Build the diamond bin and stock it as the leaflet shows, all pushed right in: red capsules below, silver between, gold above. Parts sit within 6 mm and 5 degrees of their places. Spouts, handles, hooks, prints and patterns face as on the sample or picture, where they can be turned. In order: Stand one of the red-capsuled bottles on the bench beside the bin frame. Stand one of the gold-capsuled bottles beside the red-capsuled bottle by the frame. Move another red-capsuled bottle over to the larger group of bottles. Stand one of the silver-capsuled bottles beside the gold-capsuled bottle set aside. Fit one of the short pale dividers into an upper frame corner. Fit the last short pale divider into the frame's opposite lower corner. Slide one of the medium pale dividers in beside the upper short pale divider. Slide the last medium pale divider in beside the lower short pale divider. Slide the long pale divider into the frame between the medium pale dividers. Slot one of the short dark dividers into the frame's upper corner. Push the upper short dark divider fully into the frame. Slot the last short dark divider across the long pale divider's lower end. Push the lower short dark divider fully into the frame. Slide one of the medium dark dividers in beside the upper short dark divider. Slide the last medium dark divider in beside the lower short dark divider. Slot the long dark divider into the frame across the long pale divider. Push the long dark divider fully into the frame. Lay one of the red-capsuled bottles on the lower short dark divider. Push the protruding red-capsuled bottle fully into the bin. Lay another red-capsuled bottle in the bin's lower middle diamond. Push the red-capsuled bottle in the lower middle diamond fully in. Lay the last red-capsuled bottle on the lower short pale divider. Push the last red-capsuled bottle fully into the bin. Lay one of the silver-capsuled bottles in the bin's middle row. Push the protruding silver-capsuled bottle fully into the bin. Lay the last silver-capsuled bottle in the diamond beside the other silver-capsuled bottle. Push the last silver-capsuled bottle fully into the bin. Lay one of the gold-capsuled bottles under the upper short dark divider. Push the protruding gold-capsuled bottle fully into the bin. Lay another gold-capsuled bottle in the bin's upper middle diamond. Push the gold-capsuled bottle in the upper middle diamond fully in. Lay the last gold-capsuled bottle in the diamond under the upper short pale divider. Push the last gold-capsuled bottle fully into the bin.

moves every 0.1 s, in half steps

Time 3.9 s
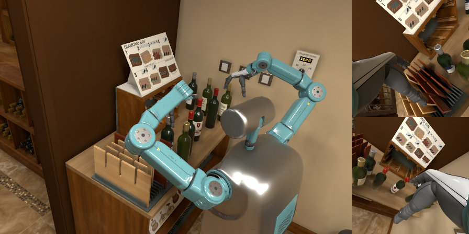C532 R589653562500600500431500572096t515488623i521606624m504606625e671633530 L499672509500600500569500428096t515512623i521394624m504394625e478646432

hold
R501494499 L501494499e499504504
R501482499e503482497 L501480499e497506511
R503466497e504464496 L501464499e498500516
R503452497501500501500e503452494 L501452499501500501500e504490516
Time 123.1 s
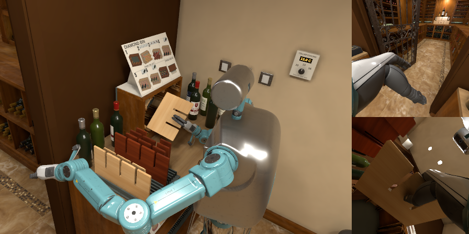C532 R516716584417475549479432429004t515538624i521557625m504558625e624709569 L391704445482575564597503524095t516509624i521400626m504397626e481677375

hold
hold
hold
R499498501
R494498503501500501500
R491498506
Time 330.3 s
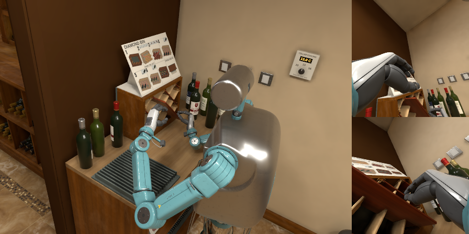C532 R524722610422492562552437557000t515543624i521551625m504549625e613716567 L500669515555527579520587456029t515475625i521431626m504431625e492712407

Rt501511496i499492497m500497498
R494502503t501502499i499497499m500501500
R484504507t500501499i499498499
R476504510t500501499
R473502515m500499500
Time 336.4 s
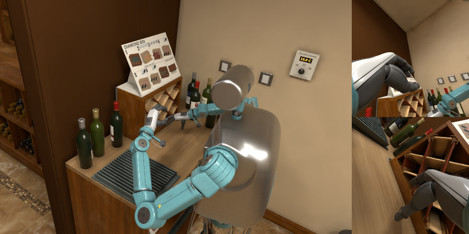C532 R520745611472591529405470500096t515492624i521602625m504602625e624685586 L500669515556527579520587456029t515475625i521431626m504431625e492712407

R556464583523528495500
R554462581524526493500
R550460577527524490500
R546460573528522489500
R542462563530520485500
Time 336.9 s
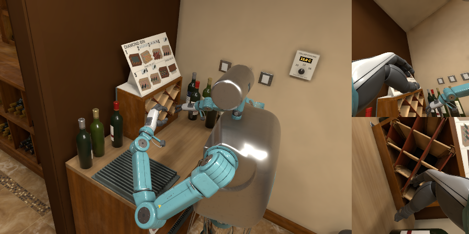C532 R535734633488583554405475516096t515492624i521602625m504602625e631689580 L500669515555527579520587456029t515475625i521431626m504431625e492712407

R536464554530518482500
R531464546530516482500
R528466540530514479500
R522468531529510478500
R517468526529508475500
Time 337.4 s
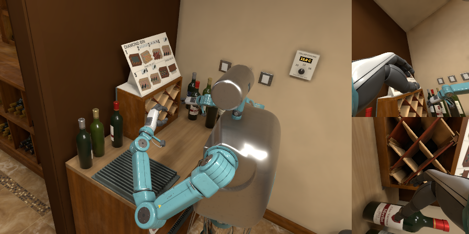C532 R544724646510565575404487524096t515492624i521602625m504602625e630690580 L500669515555527579520587456029t515475625i521431626m504431625e492712407

R515472524529508475500
R515474524527508476500
R517488528519506482500
R515500536513504487500
R510506527
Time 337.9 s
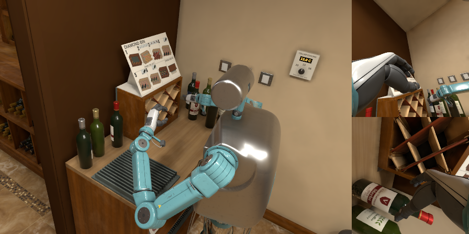C532 R549718654525545586404500528096t515492624i521602625m504602625e628688582 L500669515555527579520587456029t515475625i521431626m504431625e492712407

hold
R501500501
hold
hold
R505510517
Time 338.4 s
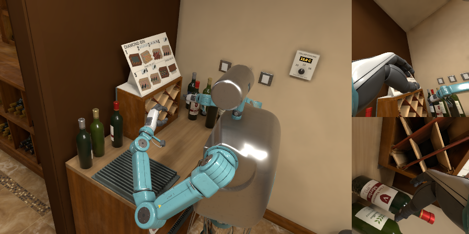C532 R550719656526544586404500529096t515492624i521602625m504602625e627688583 L500669515555527579520587456029t515475625i521431626m504431625e492712407

R511518534e497494506
R514522545e493494507
R515524550e490498507
R515524550e487500507
R515526547e487502507
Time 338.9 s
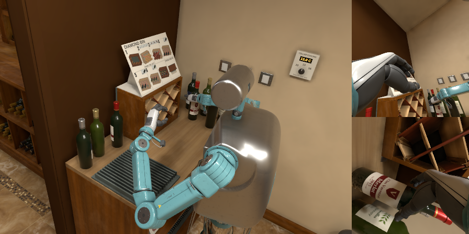C532 R554725669526544586404500529096t515492624i521602625m504602625e625687584 L500669515555527579520587456029t515475625i521431626m504431625e492712407

R515522544e487502507
R512520538e486504505
R507510524503500500500e490500504
Re497502500
hold
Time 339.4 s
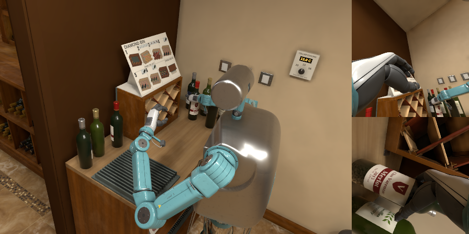C532 R556729676526543586404500529096t515492624i521602625m504602625e622688586 L500669515555527579520587456029t515475625i521431626m504431625e492712407

hold
Rt500503500i500499500m500497500
Rt500505500i500497500m500495500
Rt500505500i500496500m500495500
Rt500505500i500496500m500495500
Rt500505500i500496500m500495500
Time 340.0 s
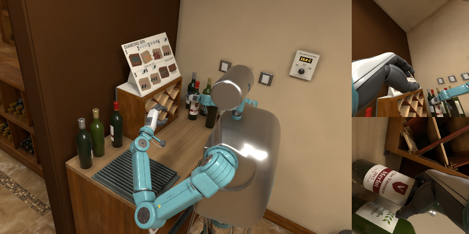C532 R556728676526543586404500529085t515497624i521598626m504597625e622688585 L500669515555527579520587456029t515475625i521431626m504431625e492712407

Rt500505500i500496500m500495500
Rt500505500i500496500m500495500
Rt500505500i500496500m500495500
Rt500505500i500496500m500495500
Rt500505500i500496500m500495500
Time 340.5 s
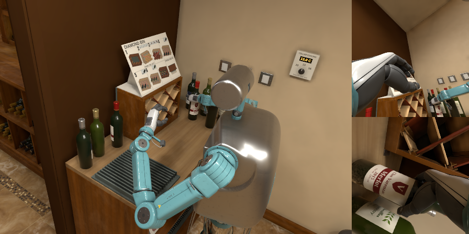C532 R556728676526543586404500529071t516505624i521591626m504589625e622688585 L500669515555527579520587456029t515475625i521431626m504431625e492712407

Rt500501500i500496500m500495500
Rt500499500i500496500m500495500
Ri500496500m500495500
Ri500496500m500495500
Ri500496500m500495500
Rt500502500i500501500m500501500
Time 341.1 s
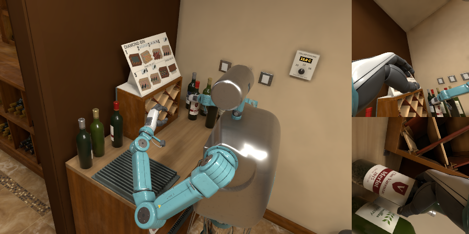C532 R555728676526543586404500529064t516504624i521585626m504581625e622688585 L500669515555527579520587456029t515475625i521431626m504431625e492712407

Rt500518499i500491499m500496499
Rt502535495i500480498m500491498
Rt503544490i499472495m500485496
R499500499t503541491
Rt503543489i499469494m501482496
Rt503542489m501482496
hold
R499496499
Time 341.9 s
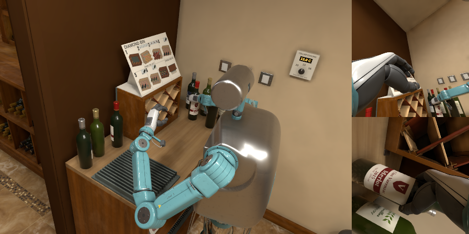C532 R556729676526543586404500529057t515511624i521584625m504580625e622688585 L500669515555527579520587456029t515475625i521431626m504431625e492712407

R497480500
R497460500
R494440491504494499500
R492436480509488494500
R491452465516482490500
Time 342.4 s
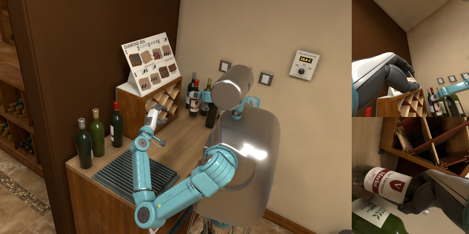C532 R555720674523540589403501524055t518511624i522584625m504578625e626683586 L500669515555527579520587456029t515475625i521431626m504431625e492712407

R491472456520476489500
R494486453521474488500
R492490455523474486500t498541490i499468494m500485496
R491492453523474486500
R491492453523474486500
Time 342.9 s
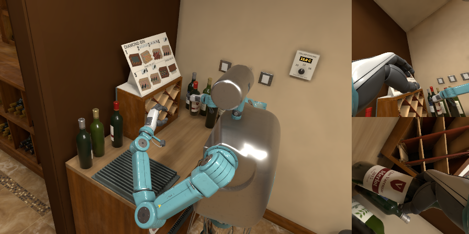C532 R552716662504520598401511502055t519512624i523584625m504578625e634688578 L500669515556527579520587456029t515475625i521431626m504431625e492712407

R492492455523472486500
R492492455523472486500
R492494455523474486500
R492494455523474486500
R492498455523472486500
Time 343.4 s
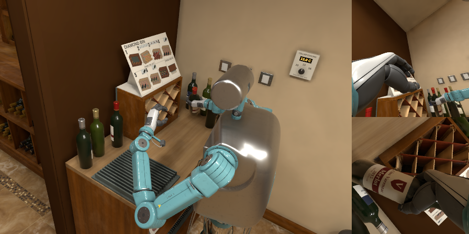C532 R549715650480499598405525481054t518512624i523584625m504578625e640692570 L500669515555527579520587456029t515475625i521431626m504431625e492712407

R491500453521472485500t497541489m501485495
R489504452521474485500
R489504452523472486500
R489508449521472488500
R489510449520472486500
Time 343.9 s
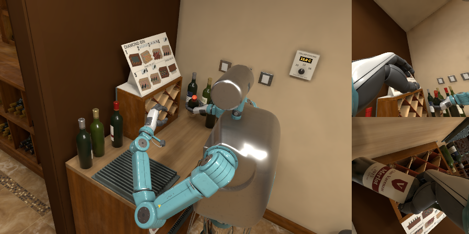C532 R545716637454485588417542464054t518513624i523584625m505578625e644697562 L500669515555527579520587456029t515475625i521431626m504431625e492712407

R488512450521472485500
R488514450523472486500
R488516448523472486500
R487518446521470485500t496539490
R485518447521470485500
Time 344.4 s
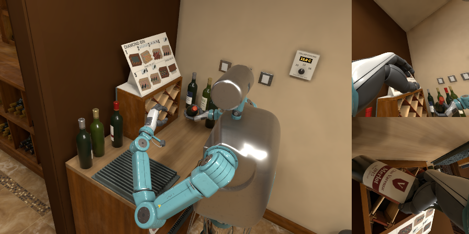C532 R541721622431477568434559453053t518513624i523584625m505578625e645700556 L500669515555527579520587456029t515475625i521431626m504431625e492712407

R486518449521472485500
R486516449523472486500
R484516449524470488500
R482514450524472488500
R482512453526472489500
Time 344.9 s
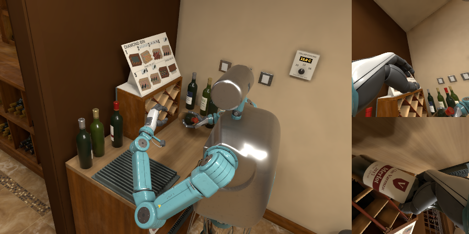C532 R536727607413475542455575452053t518513624i522584625m505578625e645700556 L500669515555527579520587456029t515475625i521431626m504431625e492712407

R482512453526472492500
R482512456526472492500
R482510456527472490500
R482508459528472492500
R481506457528472495500
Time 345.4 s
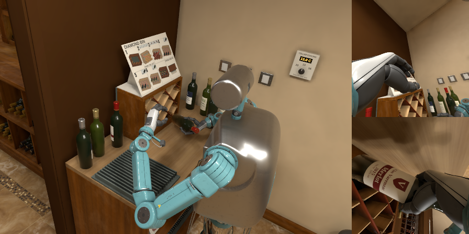C532 R531732594404476512473588460053t517514624i522584625m505578625e643700560 L500669515555527579520587456029t515475625i521431626m504431625e492712407

R479506462527472496500
R479506462527472496500
R479504462530472496500
R479502462530472496500
R479502462528472498500
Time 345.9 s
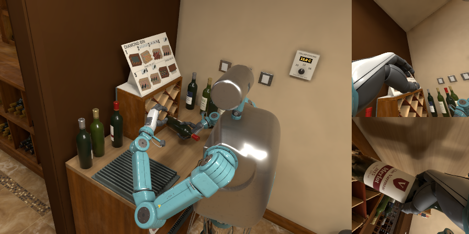C532 R526734582404480481485596477053t517514624i522585625m505578625e639699566 L500669515555527579520587456029t515475625i521431626m504431625e492712407

R479504462528472498500t496537490i498468494m501484494
R478504463530472499500
R475502463530472499500
R474502467527474499500
R468500487521482499500
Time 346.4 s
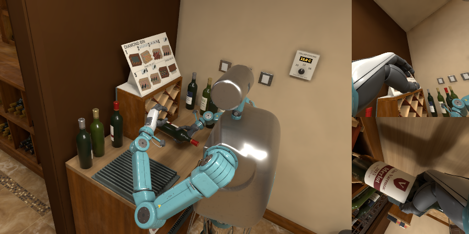C532 R520737571412490453491599496052t516514623i520585625m504578625e632697574 L500669515555527579520587456029t515475625i521431626m504431625e492712407

R463498505514490500500
R474496508508496500500
R491496503i500467494
hold
hold
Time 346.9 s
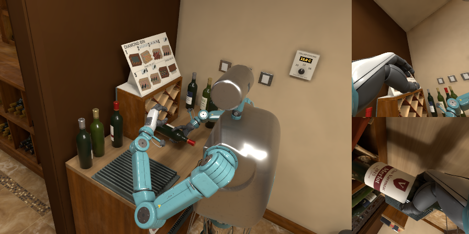C532 R515737572415494448492600501052t516515623i520585625m504578625e626697578 L500669515555527579520587456029t515475625i521431626m504431625e492712407

hold
R500496500506500503500
hold
hold
hold
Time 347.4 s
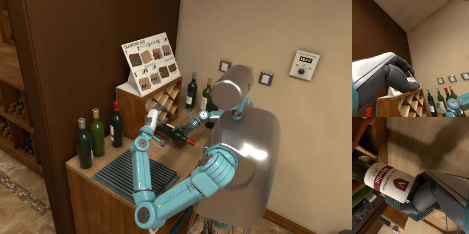C532 R515737572415494448492600502052t516515623i520585625m504578625e627697578 L500669515555527579520587456029t515475625i521431626m504431625e492712407

R500494500504500504500
R494496497501500501500
R486500494499500496500t496537490m501483494
R484500496499498493500
hold
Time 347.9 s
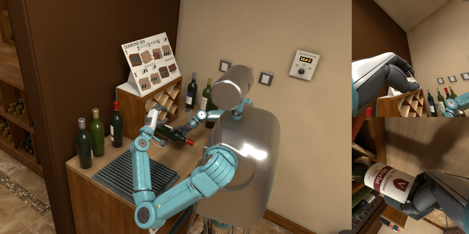C532 R512738571415495448495600499052t515515623i521585625m504578625e624697579 L499669515555527579520587456029t515475625i521431626m504431625e492712407

hold
R501496499
hold
hold
R497496500504502501500
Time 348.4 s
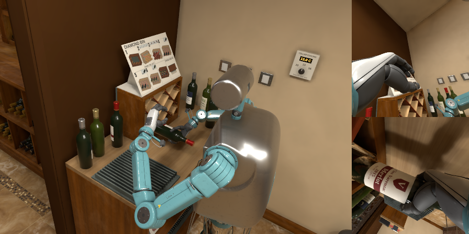C532 R513738571415496448496600499052t515515623i521585625m504578625e624697580 L500669515555527579520587456029t515475625i521431626m504431625e492712407

R494496503503502500500
R491496506501502499500
R490496507
R491496506
R491494506
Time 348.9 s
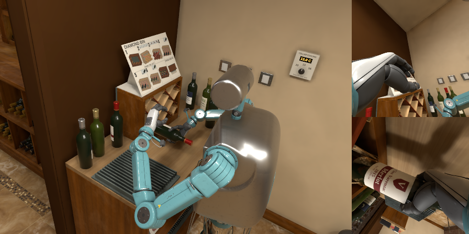C532 R510738573414497449497600498052t515515623i521585625m504578625e621697581 L500669515555527579520587456029t515475625i521431626m504431625e492712407

R491494506
R489494506
R490496504
R494496503
hold
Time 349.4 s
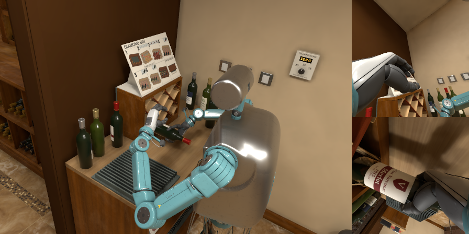C532 R508738574414497449497600498052t515515623i521585625m504578625e619698581 L500669515555527579520587456029t515475625i521431626m504431625e492712407

hold
R483496511t498536491m501482494
R464496524
R454496531
R454496531
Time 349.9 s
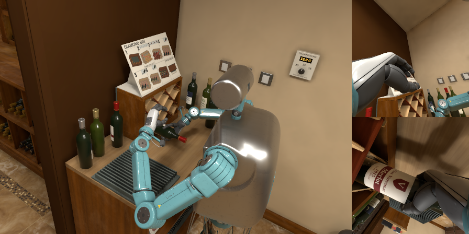C532 R501739579414497449497600498052t514515623i521585625m504578625e613701582 L499669515555527579520587456029t515475625i521431626m504431625e492712407

R454494531501502501500
R452494531
R452496531
R452494531
R456494529
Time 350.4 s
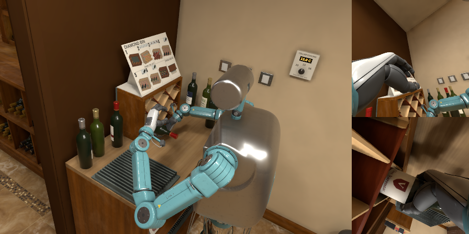C532 R488739588414496449498600497052t514515623i521585625m504578625e598705582 L500669515555527579520587456029t515475625i521431626m504431625e492712407

R462494524
R477494514
hold
hold
hold
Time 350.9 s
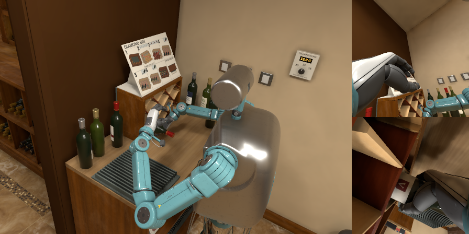C532 R484739590414496449498600497052t514515623i521585625m504578625e591706582 L500669515555527579520587456029t515475625i521431626m504431625e492712407

R500494500t499536491m501482493
hold
R500492500
hold
hold
R500494500
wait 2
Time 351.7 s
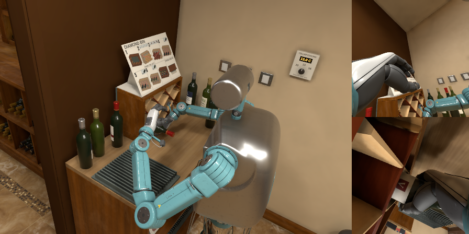C532 R484739590414496450498600497052t515515623i520585625m504578625e591705583 L500669515555527579520587456029t515475625i521431626m504431625e492712407

R501498499500500500500t499519497i500483499m501491497
Rt500501500i500499500m500499500
Rt500499500i500501500m500501500
Rt500498500m500501500
Rt500497500i500499501m500501500
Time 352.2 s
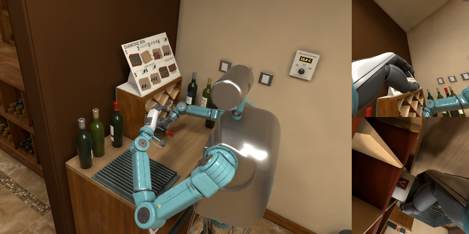C532 R484739590414496450497600496057t515514623i521590624m503581625e591705582 L500669515555527579520587456029t515475625i521431626m504431625e492712407

Rt500496500i500499501m500501500
Rt500490501i500504501m500509500
Rt500486501i500508501m501516500
Rt500483501i500514499m501523499
R500500500t500485499i500511497m501517499
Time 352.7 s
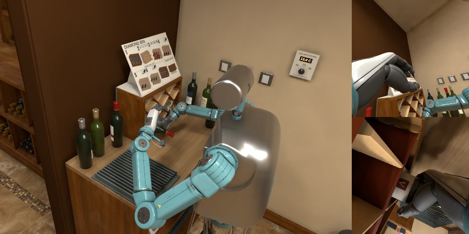C532 R484739590414496450497600497087t515498625i521604624m504597626e591705582 L500669515555527579520587456029t515475625i521431626m504431625e492712407

Ri500507497m500508499
Ri500501499m500501500
Ri500499501
Ri500497502
Ri500497502
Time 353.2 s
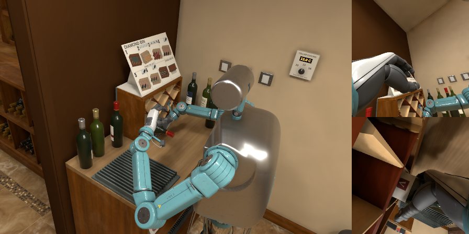C532 R484739590414496450497600497096t515489623i521609623m504605625e591705583 L500669515555527579520587456029t515475625i521431626m504431625e492712407

Ri500496501
hold
Ri500496502
Ri500497501
hold
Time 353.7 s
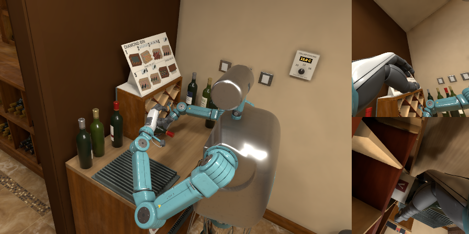C532 R484739591414496450497600497096t515489623i521606624m504605625e591706582 L500669515555527579520587456029t515475625i521431626m504431625e492712407

hold
R501500501
R503500503
R501500504
R503502506
